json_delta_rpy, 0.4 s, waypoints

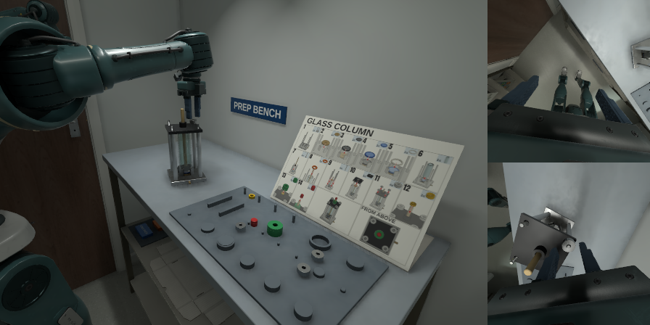R 575 -258 236, 0 0 -100, 98 -22 0, 40. L 393 138 338, 0 0 -100, 0 -100 0, 110. Base. Camera -299 -676 412, 91 22 -36, 25 -97 3

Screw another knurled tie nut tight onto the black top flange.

{"right": {"position": {"x": -51.5, "y": -105.9, "z": -24.7}, "rotation": {"roll": 0.1, "pitch": -0.1, "yaw": 21.6}, "grip": 0.39}, "left": {"position": {"x": -0.2, "y": -0.2, "z": 0.1}}, "base": {"forward": -0.1, "left": 0.0, "turn_left": 0.0}}
